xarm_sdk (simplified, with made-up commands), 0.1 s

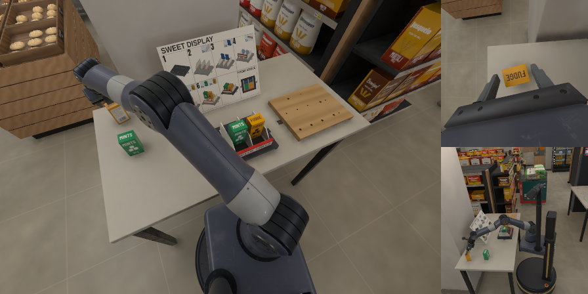R 624 499 971, 45 26 -85, 49 -87 0, 70. Base. Head -9 58. Camera 9 144 1505, 52 -8 -85, -16 -99 0
arm.set_servo_cartesian([623.7, 498.8, 971.0, -179.8, -31.5, 29.4])
arm.set_gripper_position(540)
base.move(0.0, 0.0, 0.0)
head.move(-9.2, 58.5)

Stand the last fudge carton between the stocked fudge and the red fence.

arm.set_servo_cartesian([624.3, 498.7, 953.1, -179.8, -31.6, 29.4])
arm.set_gripper_position(528)
head.move(-9.3, 58.4)
